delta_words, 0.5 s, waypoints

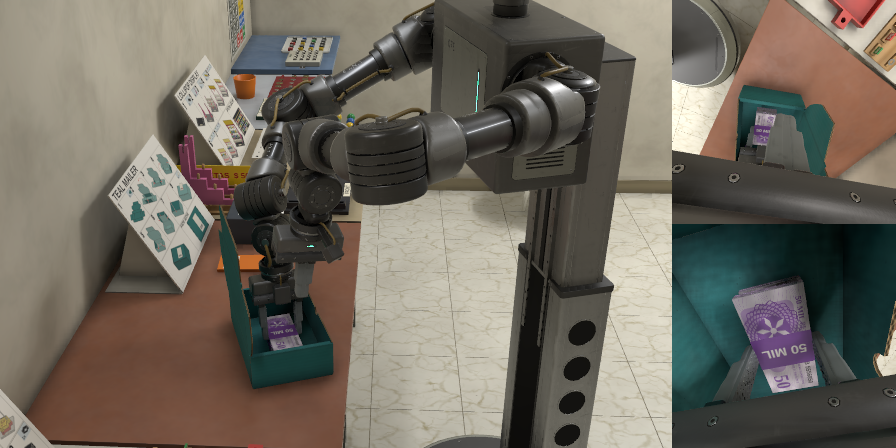R -125 968 1423, 4 99 -14, 96 0 27, 58. L -70 749 1226, -14 98 10, -96 -11 -26, 0. Camera 1006, -1 45 89, 100 1 0

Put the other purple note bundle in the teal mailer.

R down 9 tipaway 0 open 16 L near 1 open 1
